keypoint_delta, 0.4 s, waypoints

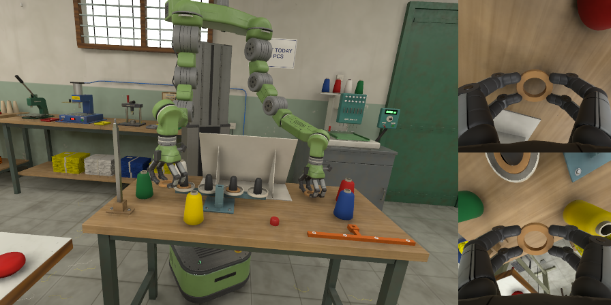R -201 342 804, -1 100 0, 85 1 -52, 39, tips 19 -27 131, 18 28 130, -18 29 130, -18 -28 130. L 393 439 1009, 1 100 0, 29 0 -96, 40, tips 19 28 131, 18 -28 130, -18 -28 130, -18 28 131. Base. Camera 452, 1 25 97, 100 -6 0

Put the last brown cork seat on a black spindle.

R581466526509500465496499541t499507497i500493497m500492497r500507497 L500498500496500514504500486t500496498i500506498m500506498r500494498 B500500500
